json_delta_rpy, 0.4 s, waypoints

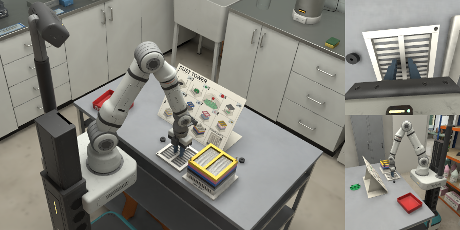R 382 -152 874, 0 0 -100, 2 -100 0, 26. Base. Camera -685 -1038 2283, 57 50 -65, 70 -72 6

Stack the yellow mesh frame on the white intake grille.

{"arm": {"position": {"x": -0.5, "y": -20.3, "z": 73.8}}, "base": {"forward": 0.2, "left": 0.0, "turn_left": 0.0}}
